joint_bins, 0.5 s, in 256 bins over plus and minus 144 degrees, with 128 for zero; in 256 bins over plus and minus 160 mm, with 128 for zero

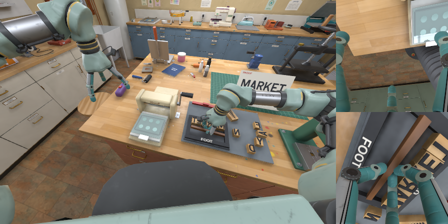R joints 87 57 -100 122 -124 90 -122, 413 -250 48, 3 8 -100, 95 -32 0, 11, tips 0 -18 145, 8 7 146, -9 6 146. L joints 111 37 -96 88 -114 119 -80, 531 217 264, 0 0 -100, 0 -100 0, 142, tips 0 82 147, 71 -41 147, -71 -41 147. Torso joints 389. Base. Camera 104 -8 561, 66 -6 -75, -9 -100 0

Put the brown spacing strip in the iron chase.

129 125 126 127 126 131 129 0 128 128 128 128 128 128 128 128 128 128 128 128 128 128 128 128 255 128 128 128 128 128 128 128 128 128 128 128 128 128
